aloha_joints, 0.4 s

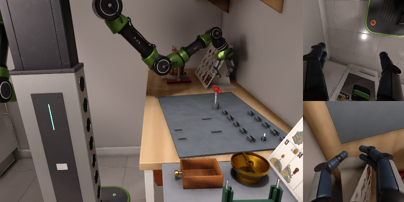R joints 70 34 84 -15 -81 -158, 272 -821 997, 0 0 -100, 7 100 0, 27, tips 0 -23 146, 12 22 147, -12 22 147. L joints 0 -43 129 0 -109 0, 191 220 787, 30 0 -95, -95 0 -30, 126, tips 0 75 145, 12 -74 147, -12 -74 147. Torso joints 638. Base. Camera -1005 -413 1339, 93 1 -36, 0 -100 -4
[0.000, -0.751, 2.260, -0.003, -1.903, -0.002, 1.00, 0.000, 0.075, 0.145, 0.012, -0.074, 0.147, -0.012, -0.074, 0.147, 1.217, 0.602, 1.464, -0.269, -1.414, -2.764, 0.22, 0.000, -0.023, 0.146, 0.012, 0.022, 0.147, -0.012, 0.022, 0.147, 0.638, 0.000, 0.000, 0.000]

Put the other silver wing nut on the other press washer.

[-0.002, -0.747, 2.247, -0.002, -1.895, 0.000, 1.00, 0.000, 0.075, 0.145, 0.012, -0.074, 0.147, -0.012, -0.074, 0.147, 1.216, 0.598, 1.458, -0.270, -1.406, -2.761, 0.22, 0.000, -0.023, 0.145, 0.012, 0.022, 0.146, -0.012, 0.022, 0.146, 0.651, 0.000, 0.000, 0.000]
